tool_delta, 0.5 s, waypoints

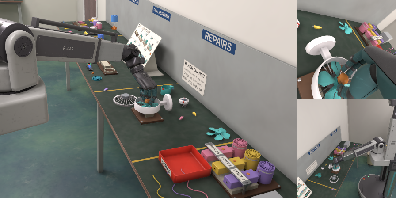R 40 626 1271, 0 100 1, 80 1 -60, 29, tips 15 26 122, 24 70 123, 6 70 123, -9 32 79, -18 32 70. Base. Camera 712, 3 44 90, 100 -7 0

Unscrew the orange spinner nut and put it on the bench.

R501500500499499621499t500500500i500500500m500500499r500500499l500500500 B501500500
